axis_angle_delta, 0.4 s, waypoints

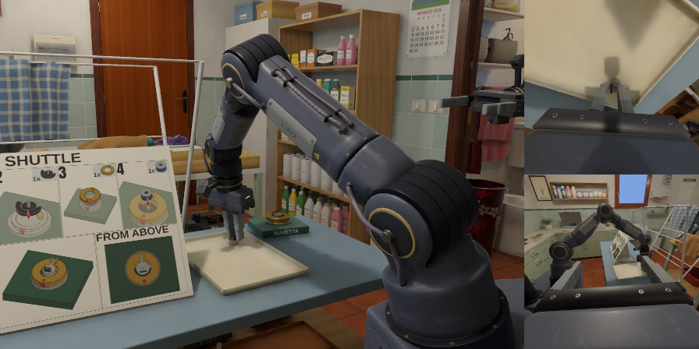R 393 -108 353, -12 99 -7, 99 13 7, 110. L 585 351 34, 11 -14 -98, 80 60 0, 20. Base. Camera -419 523 385, 95 -23 -20, -23 -97 1

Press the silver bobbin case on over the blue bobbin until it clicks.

right position: 0.0 0.0 0.0; rotation: 0.24 -0.97 0.09 0.1
left position: 0.0 0.0 -0.1; gripper: 0.0
base: 0.1 0.0 0.0
